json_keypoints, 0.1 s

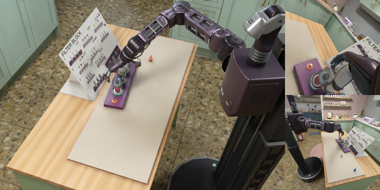R 516 -304 131, 0 0 -100, 99 10 0, 56, tips 13 4 104, 20 73 106, 5 73 105, -8 33 56, -18 33 50. Base. Camera 562 750 1168, -11 -67 -74, -99 13 4
{"arm": {"points": [516.2, -304.6, 251.1, 478.2, -308.2, 131.2, 553.8, -300.4, 131.1], "thumb": [12.6, 4.1, 104.3], "index": [19.6, 72.8, 105.7], "middle": [5.3, 72.7, 105.2], "ring": [-8.0, 33.4, 55.8], "little": [-17.6, 32.5, 49.8]}, "base": [0.0, 0.0, 0.000]}

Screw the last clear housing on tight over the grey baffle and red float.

{"arm": {"points": [526.3, -286.4, 250.9, 494.2, -289.4, 130.9, 558.3, -282.8, 130.9], "thumb": [13.0, 6.4, 104.4], "index": [19.6, 73.0, 105.7], "middle": [5.3, 72.9, 105.3], "ring": [-8.1, 33.4, 56.0], "little": [-17.4, 32.5, 49.7]}, "base": [-0.1, 0.0, 0.000]}
